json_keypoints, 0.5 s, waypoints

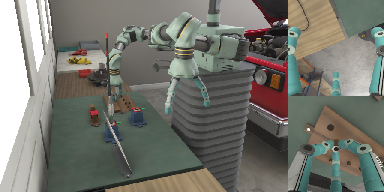R 490 -265 69, 0 0 -100, -2 -100 0, 11, tips 0 -13 146, 12 7 146, -12 7 146. L 444 442 304, 0 0 -100, 0 -100 0, 142, tips 0 82 147, 71 -41 147, -71 -41 147. Base. Camera 840 1120 617, -34 -87 -35, -93 36 0
{"right": {"points": [490.0, -264.6, 188.7, 489.8, -249.1, 68.7, 489.3, -280.2, 68.7], "thumb": [0.0, -12.9, 146.5], "index": [12.0, 6.8, 146.5], "middle": [-12.0, 7.2, 146.1]}, "left": {"points": [444.5, 441.7, 423.6, 444.2, 360.8, 303.5, 444.3, 522.9, 303.7], "thumb": [0.0, 82.0, 146.6], "index": [71.1, -41.0, 146.5], "middle": [-71.1, -41.0, 146.5]}, "base": [0.0, 0.0, 0.000]}

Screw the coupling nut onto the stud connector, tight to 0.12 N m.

{"right": {"points": [457.2, -153.7, 217.9, 449.0, -148.4, 97.9, 465.3, -160.0, 97.9], "thumb": [0.0, -4.2, 142.3], "index": [0.9, 0.3, 140.4], "middle": [-1.9, 1.4, 140.3]}, "left": {"points": [444.6, 442.4, 423.4, 444.3, 361.4, 303.3, 444.4, 523.5, 303.4]}}
